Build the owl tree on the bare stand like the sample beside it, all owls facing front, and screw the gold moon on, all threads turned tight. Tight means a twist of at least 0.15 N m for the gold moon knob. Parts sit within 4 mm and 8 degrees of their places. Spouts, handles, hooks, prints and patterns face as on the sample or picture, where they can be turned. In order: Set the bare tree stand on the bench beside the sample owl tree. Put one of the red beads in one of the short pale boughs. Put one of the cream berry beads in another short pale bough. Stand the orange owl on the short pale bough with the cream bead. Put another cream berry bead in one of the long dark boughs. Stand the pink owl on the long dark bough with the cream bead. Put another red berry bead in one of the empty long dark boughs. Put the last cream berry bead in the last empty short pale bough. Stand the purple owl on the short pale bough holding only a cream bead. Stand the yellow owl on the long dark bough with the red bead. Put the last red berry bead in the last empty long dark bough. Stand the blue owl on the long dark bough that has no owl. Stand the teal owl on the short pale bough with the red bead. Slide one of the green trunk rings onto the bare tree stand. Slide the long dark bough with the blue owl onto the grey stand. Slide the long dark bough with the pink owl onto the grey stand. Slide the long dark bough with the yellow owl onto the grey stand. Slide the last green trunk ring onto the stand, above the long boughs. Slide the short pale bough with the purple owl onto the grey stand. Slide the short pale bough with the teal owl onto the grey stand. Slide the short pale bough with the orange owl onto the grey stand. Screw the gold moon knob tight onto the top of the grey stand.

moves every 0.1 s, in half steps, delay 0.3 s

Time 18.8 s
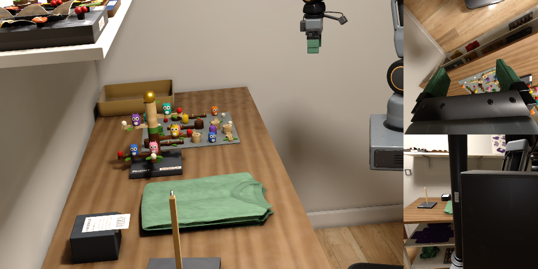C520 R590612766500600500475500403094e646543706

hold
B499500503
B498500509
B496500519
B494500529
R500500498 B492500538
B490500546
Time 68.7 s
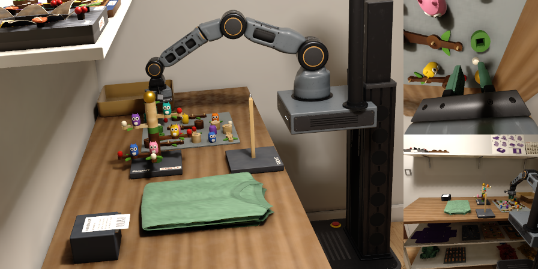C520 R442676801501600500406501465030e520591799

hold
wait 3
R498526498
R498552498
R498550498
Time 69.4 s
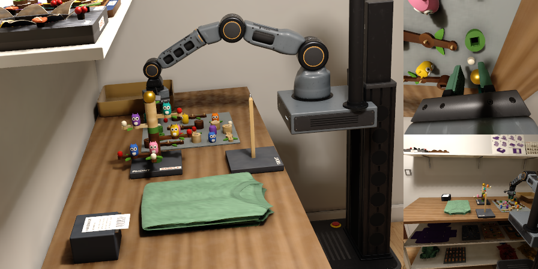C520 R442676801500600500406500465030e519592799

R500532500500498500478
R500516500
hold
R500500500
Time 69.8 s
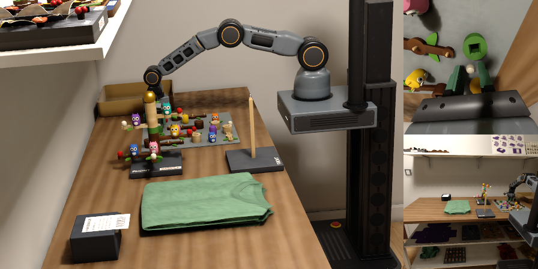C520 R441685801500600500406500465030e517598799

hold
hold
hold
hold
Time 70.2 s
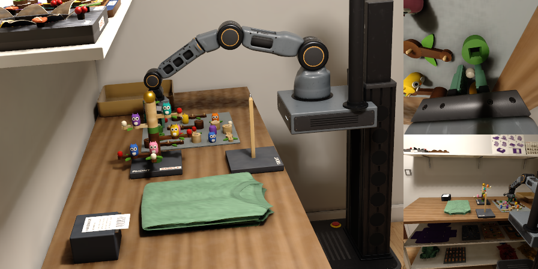C520 R441686801500600500407500464017e517599799

R504476497
R513454492
R531456480500490500500
R548476471500482500500
R546490471500482500500
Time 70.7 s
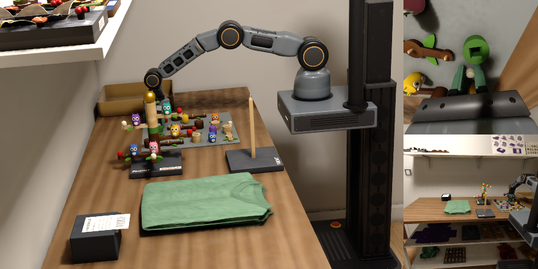C520 R442683800500600500407500464017e519594798

R533496478500488498500
R516500489500494498500
hold
hold
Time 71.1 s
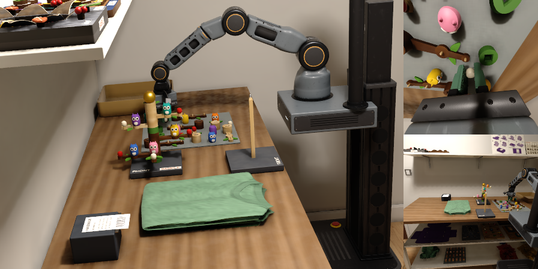C520 R451678795500600500411500454017e524583795

R500500500
hold
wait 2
R500512500
R500524500
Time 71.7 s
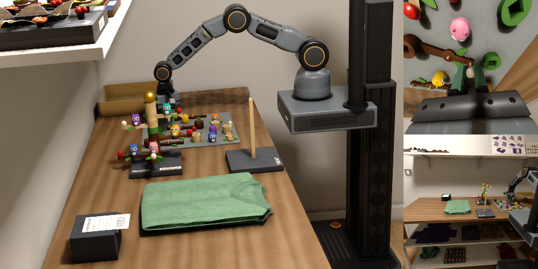C520 R452678794500600500412500453017e524583795

R500524500
R500518500
R500516500
R500520500
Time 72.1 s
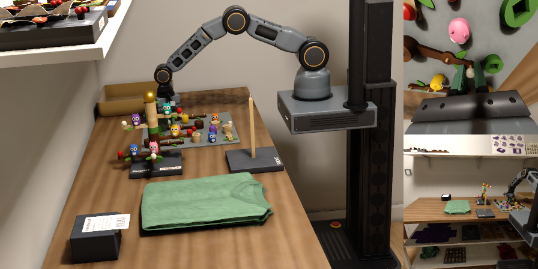C520 R452682794500600500412500453017e523585795

R500520500
R500518500
hold
hold
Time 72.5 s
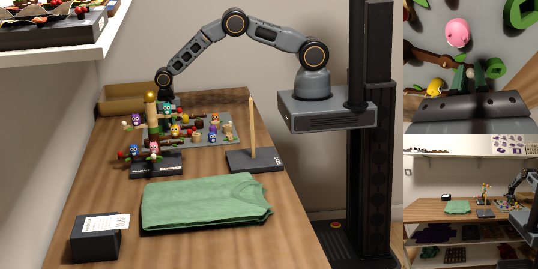C520 R452684794500600500412500453017e522586795

hold
R502508500
R502502500500500500510
R502500500
hold
R500500500
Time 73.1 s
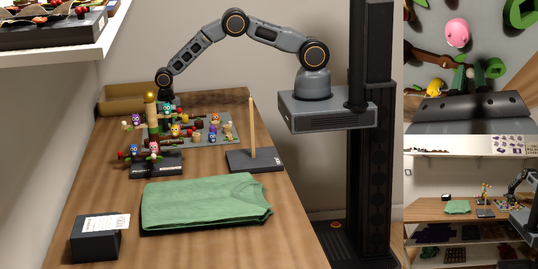C520 R452684794500600500412500453017e522586795

hold
hold
hold
hold
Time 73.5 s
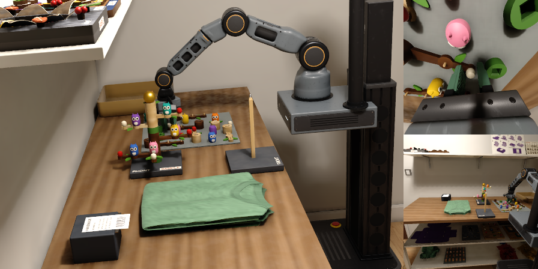C520 R452684794500600500412500453027e522586795

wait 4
R506478489500498500500
R515458473500496500500
R527454450500488500500
R535462437500482498513
R530474442500484498500
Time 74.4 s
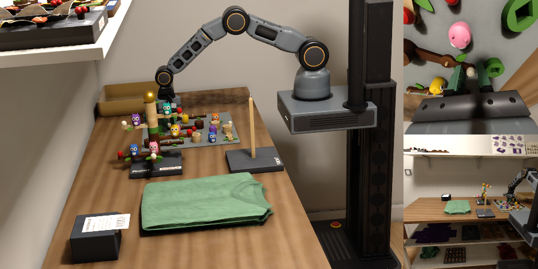C520 R454680791499600500413500451027e524582794

R521486460500490500500
R511494480
hold
hold
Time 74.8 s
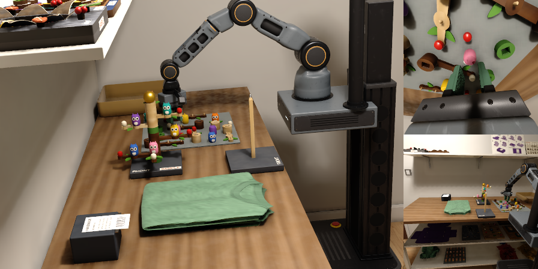C520 R460674780500600500418500442039e529575788

hold
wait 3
R502526502
R502550502
R502548500
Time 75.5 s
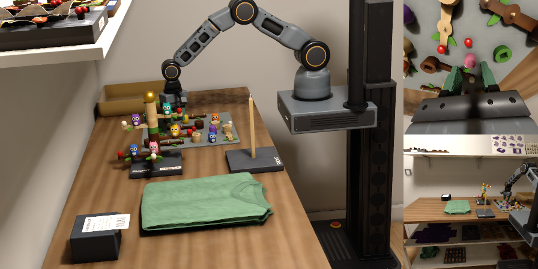C520 R460673779500600500419500442040e529575788

R500532500500500500478
R500516500
hold
hold
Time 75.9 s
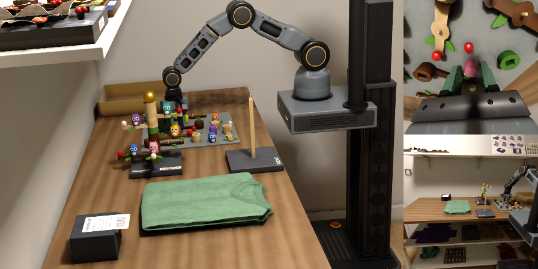C520 R461682779500600500419500442040e526579788

hold
hold
hold
R500500500
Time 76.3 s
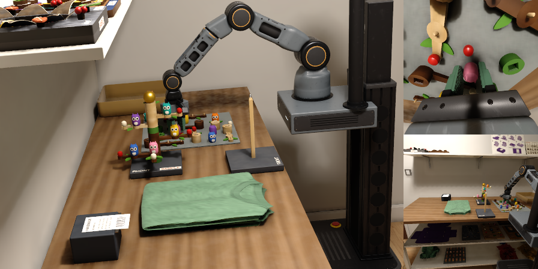C520 R461683779500600500419500442027e526580788

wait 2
R499484504500474500500
R499470508500444500500
R499470518500424500500
R497480529500414500500
R500488535500410500500
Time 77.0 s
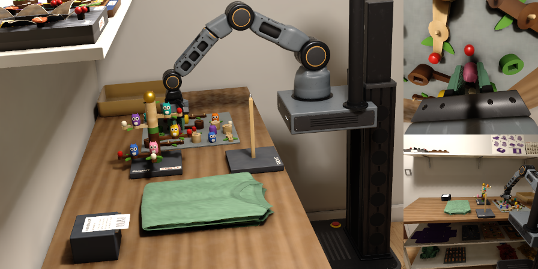C520 R461681779500600500428500431026e527578788

R505492536500408500500
R510492535500408500500
R514492534500412500500
R518492529500430500500
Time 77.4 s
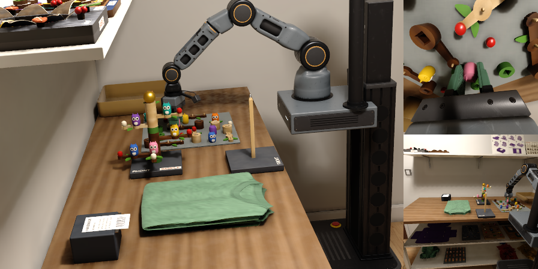C520 R461677786500600500484500401026e528576792

R516494521502452500500
R508496513502474500500
hold
R500500500
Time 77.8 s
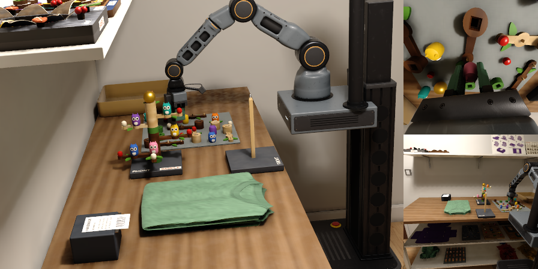C520 R464675793500600500542500409026e531573795

hold
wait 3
R498510498
R497522496498498500500
R497524496
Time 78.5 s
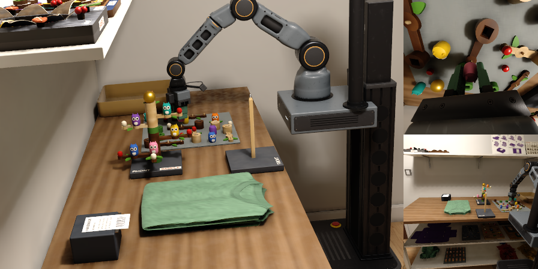C520 R465675794500600500548500412026e531572795

R500518500
R500516500
R500520500
R500522500
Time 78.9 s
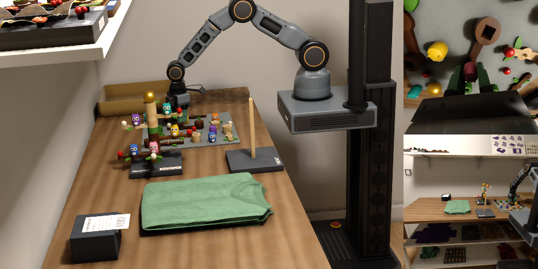C520 R464679793500600500549500413026e529575795

R500518500
hold
hold
hold
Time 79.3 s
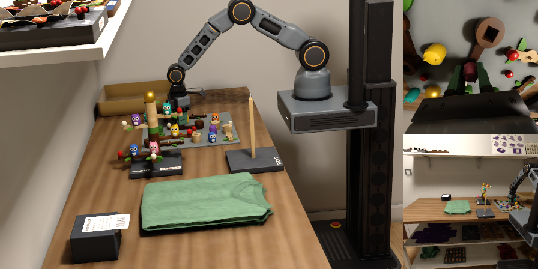C520 R464681793500600500549500413027e528576795

R502508500
R502502500500500500511
R502500500
hold
hold
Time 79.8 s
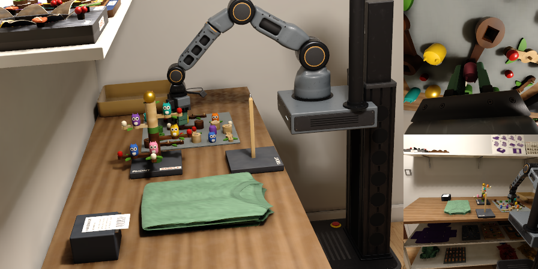C520 R464681793500600500549500413026e528576795

hold
hold
hold
hold
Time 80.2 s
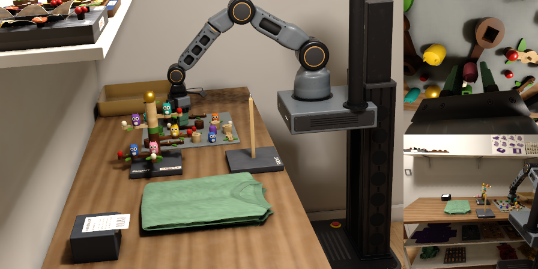C520 R464681793500600500549500413037e528576795

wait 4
R500466498
R500436490500498500500
R501438459497486505500
R499464427494470509492
R498498413487450517500
R499524415483438519500
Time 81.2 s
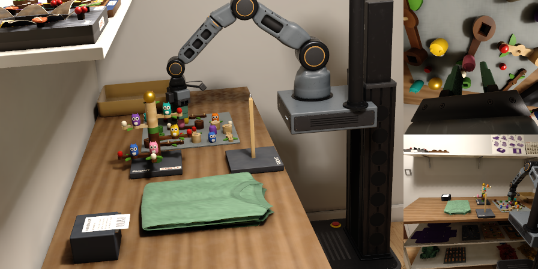C520 R464671789498600499553500415037e533570793

R498530431484448515500
R499526449487466508500
R501514473492484503500
R501504492498496502500
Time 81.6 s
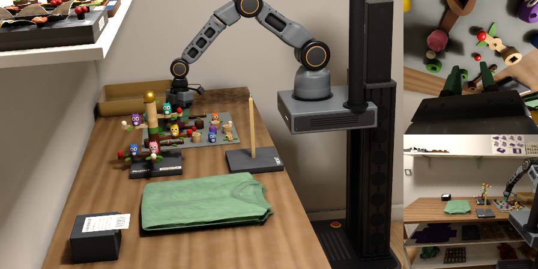C520 R464673773490599488579500439033e534569789

hold
hold
hold
hold
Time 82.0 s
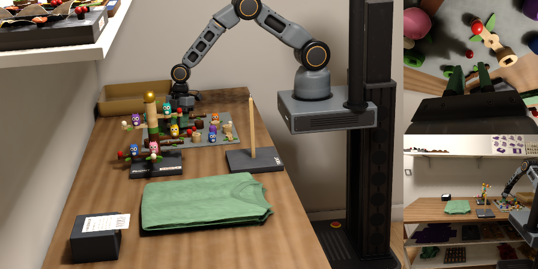C520 R464676768489598483585500447029e533571787

hold
R500526500
R500550498
R500550498
R500532500500500500479
R500516500
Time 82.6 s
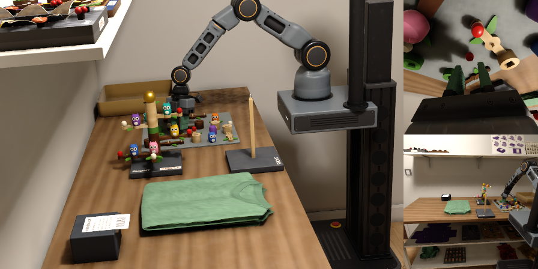C520 R464679768489598483585500447029e532572787

R500506500
hold
hold
hold
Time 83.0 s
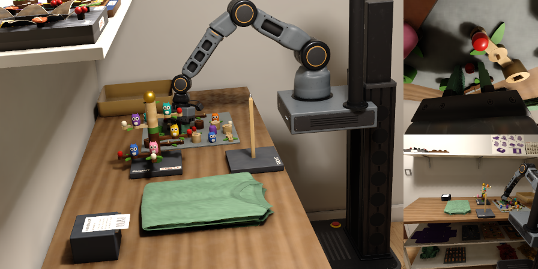C520 R464686768489598483585500447027e529576786

hold
hold
R499480486500494500500
R500462467500486500500
R504462444500464500500
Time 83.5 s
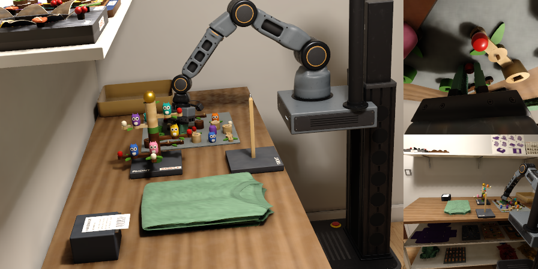C520 R464686768489598483585500447016e529576786

R505476430500446500500
R503484436498454500500
R504492455498470500500
R502496477500486500500
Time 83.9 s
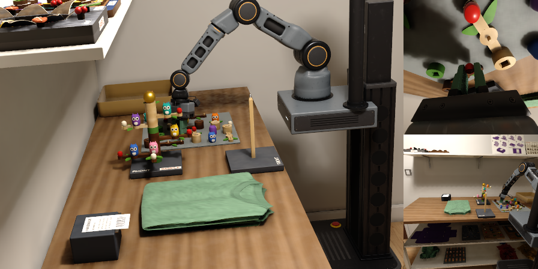C520 R465679757494598481595500470016e531574781

R499498492500496500500
R500500500
hold
hold
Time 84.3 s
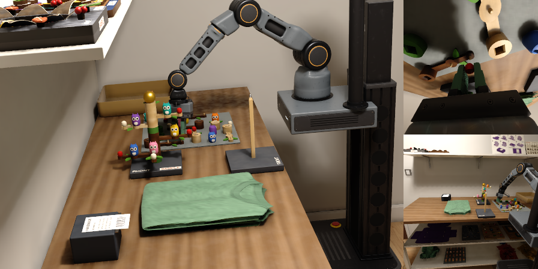C520 R465677750496598480599500484016e531575779

R500500500
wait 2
R502512500
R502524500
R502526498
R500518498
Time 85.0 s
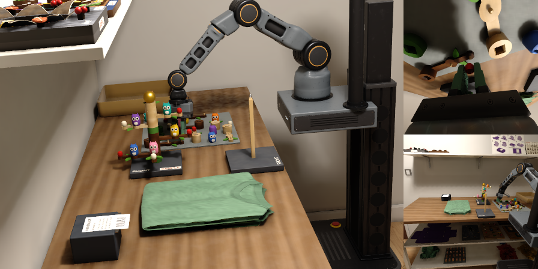C520 R465677750496598479599500484016e530576779

R500518500
R500520502
R500520500
R500518500
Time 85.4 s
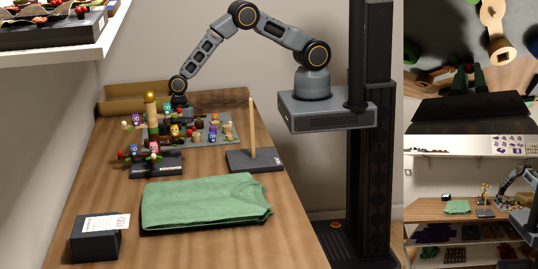C520 R466682750496598479599500484016e529578778

hold
hold
hold
R500508500
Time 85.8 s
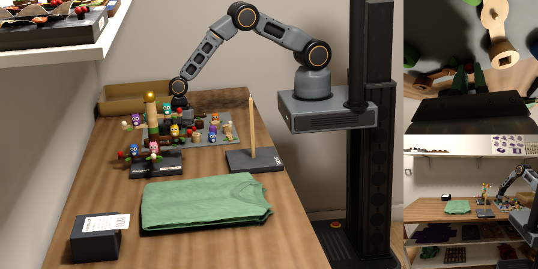C520 R466684750496598480599501484016e528579778

R500502500500500498511
R500500500
hold
hold
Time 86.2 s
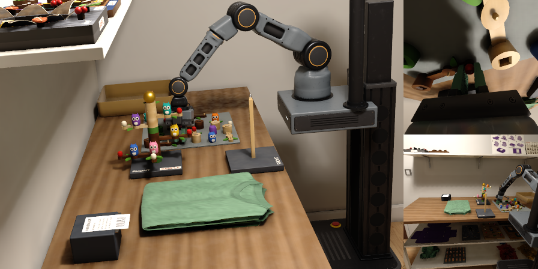C520 R465684750497598480599500484016e528579778

hold
hold
hold
hold
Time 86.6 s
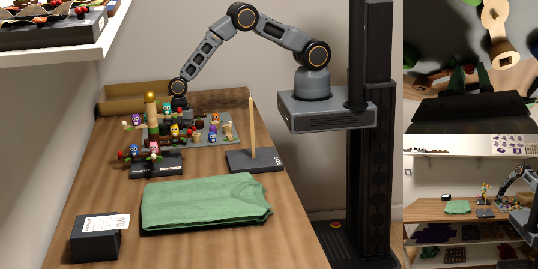C520 R465684750497598479599500484027e528579778

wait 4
R507466507
R522434518
R551440546504502499500
R576468569510506498503
R588488583512508498500
R593502587514508497500
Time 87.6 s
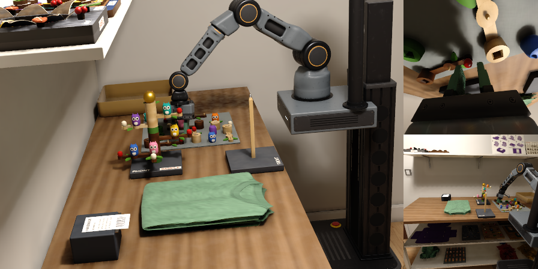C520 R468677752497598479599500484027e532573780

R595508588515510495500
R593508587515510495500
R595508586515508495500
R593510585513508496500
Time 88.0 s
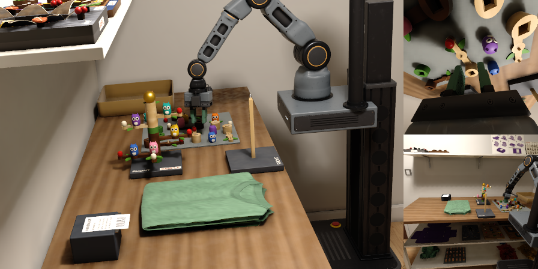C520 R489673771497599489597500478030e546558788

R571514564509506496500
R546518542
R522512520
hold
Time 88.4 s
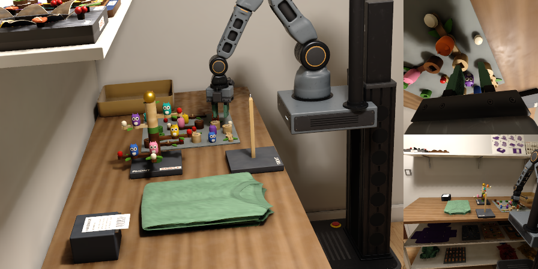C520 R508675789499600498596500472030e554553794

R500500502
hold
hold
hold
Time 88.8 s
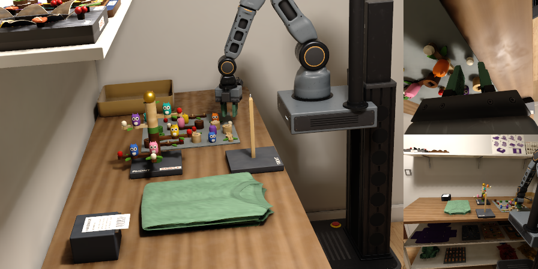C520 R512677793500600500596500471030e554552795

hold
R498526502
R498550502
R498548502
R500532500500500500479
R500516500
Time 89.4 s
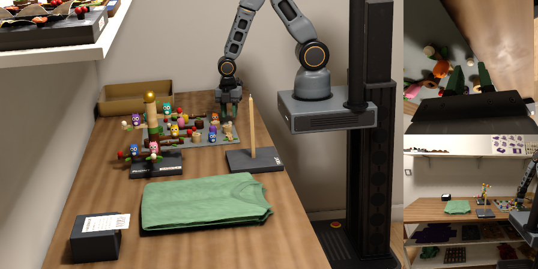C520 R512679794500600500596500471030e552554795

hold
R498500500
hold
hold
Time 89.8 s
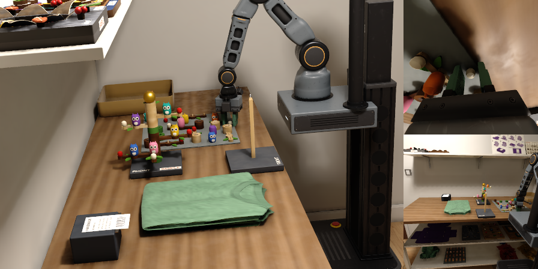C520 R512687794500600500596500471030e545558795

hold
hold
R501468494
R500440480500498500500
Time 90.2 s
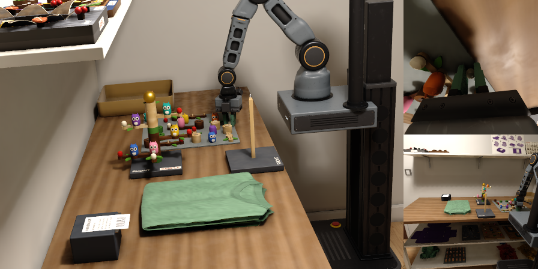C520 R512687794500600500596500471016e545558795

R500444445500490500500
R496468413500482500500
R495490393500472500500
R496504389500466500500
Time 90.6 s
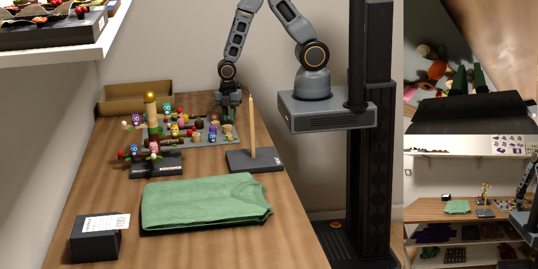C520 R512677788500600500597500474016e553553792

R498512389500464498500
R497512393498468498500
R497510415498476500500
R499506441498486500500
